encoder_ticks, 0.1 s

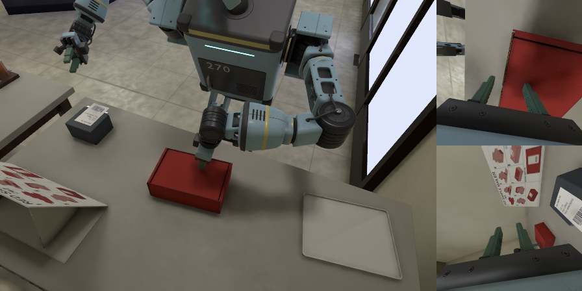R joints 73 128 -90 115 -137 -55 -45, 328 -538 254, 89 45 -9, -12 5 -99, 30. L joints 112 22 -93 101 -84 78 -9, 435 17 97, -16 -17 -97, 99 4 -17, 60. Torso joints 399. Base. Camera 937 205 778, -63 -18 -76, -32 95 4
2883,3503,1021,3353,484,1424,1540,30,3325,2299,992,3201,1088,2937,1946,60,399,0,0,2048

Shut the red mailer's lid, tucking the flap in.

2874,3529,1015,3350,437,1383,1560,30,3323,2298,991,3199,1090,2938,1945,60,399,0,0,2048
